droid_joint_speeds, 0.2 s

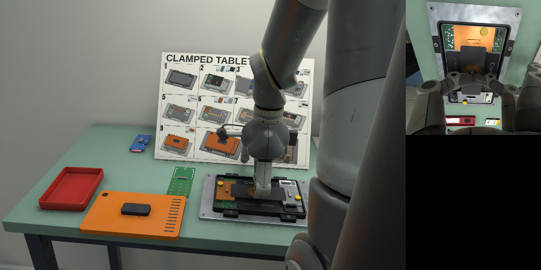R joints 15 10 -5 128 -11 48 -6, 436 -130 31, 0 0 -100, 89 -45 0, 0, tips 0 -14 158, 30 117 163, 0 7 160, -30 118 163. Torso joints 666. Base. Camera -76 219 476, 82 -33 -46, -37 -93 2

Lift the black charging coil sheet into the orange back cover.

[0.00, -0.04, 0.00, -0.01, -0.02, 0.05, -0.01, 1.00, 0.000, 0.000, 0.000, 0.000, -0.031, 0.021, 0.000, -0.005, -0.001, 0.000, -0.023, 0.018, 0.000, 0.000, 0.000, 0.00]
